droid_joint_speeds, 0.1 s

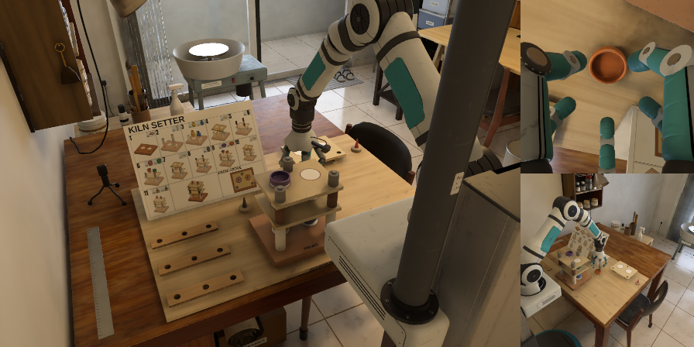R joints -4 42 99 0 39 -54, 613 39 104, 0 0 -100, 54 84 0, 74, tips 0 -45 146, 42 -14 146, 27 36 147, -26 36 147, -43 -14 146. Torso joints 740. Base. Camera -374 554 860, 77 -29 -57, -38 -93 -4

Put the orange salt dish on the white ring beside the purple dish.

[-0.01, 0.16, -0.04, 0.00, -0.11, 0.01, 0.53, 0.000, 0.000, 0.000, 0.000, 0.000, 0.000, 0.000, 0.000, 0.000, 0.000, 0.000, 0.000, 0.000, 0.000, 0.000, -0.002, 0.000, 0.000, 0.00]
